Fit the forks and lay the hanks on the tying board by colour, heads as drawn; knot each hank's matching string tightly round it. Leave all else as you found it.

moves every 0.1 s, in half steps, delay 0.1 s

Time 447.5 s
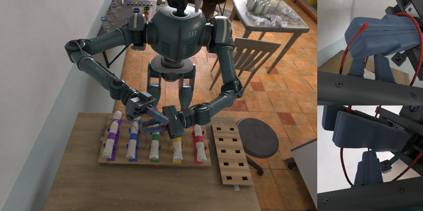C556 R510609309579500438550557565000e416611397 L489621310403500476476500597016e595646371

hold
hold
hold
hold
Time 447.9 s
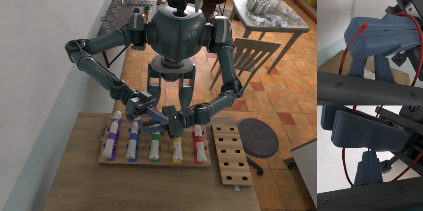C556 R510609309579500438550557565000e416611397 L489621310403500476476500597016e595646371

hold
hold
hold
hold
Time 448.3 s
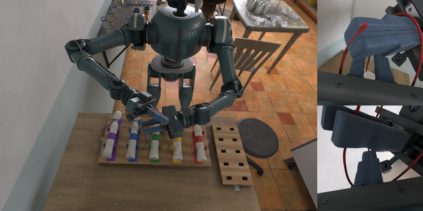C556 R510609309579500438550557565000e416611397 L489621310403500476476500597016e595646371

hold
hold
hold
hold
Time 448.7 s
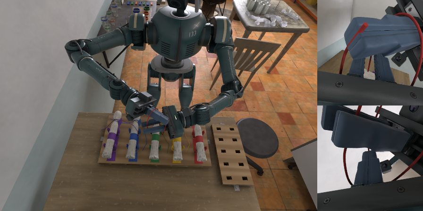C556 R510609309579500438550557565000e416611397 L489621310403500476476500597016e595646371

hold
hold
hold
hold
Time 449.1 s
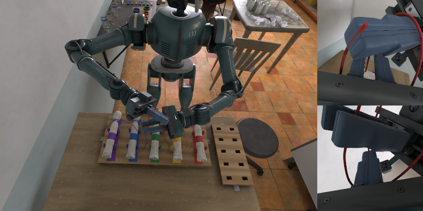C556 R510609309579500438550557565000e416611397 L489621310403500476476500597016e595646371

hold
hold
hold
hold
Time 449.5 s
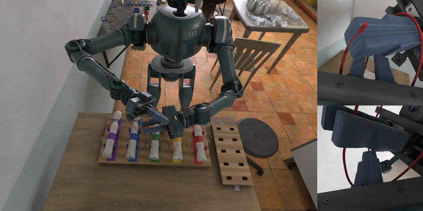C556 R510609309579500438550557565000e416611397 L489621310403500476476500597016e595646371

L500500500500500500484
hold
hold
hold
